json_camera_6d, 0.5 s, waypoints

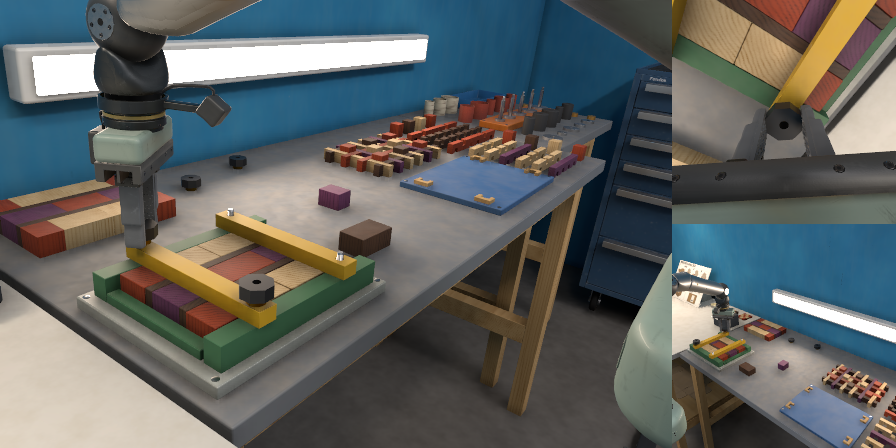R -220 6 647, -7 92 38, -2 38 -92, 32. Base. Camera 351, 7 -92 -38
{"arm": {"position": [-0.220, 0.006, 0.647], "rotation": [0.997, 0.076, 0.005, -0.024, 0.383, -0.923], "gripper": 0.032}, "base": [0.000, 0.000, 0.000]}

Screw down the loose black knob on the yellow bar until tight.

{"arm": {"position": [-0.220, 0.004, 0.647], "rotation": [0.997, 0.076, 0.007, -0.023, 0.383, -0.924], "gripper": 0.044}, "base": [0.000, 0.000, 0.000]}
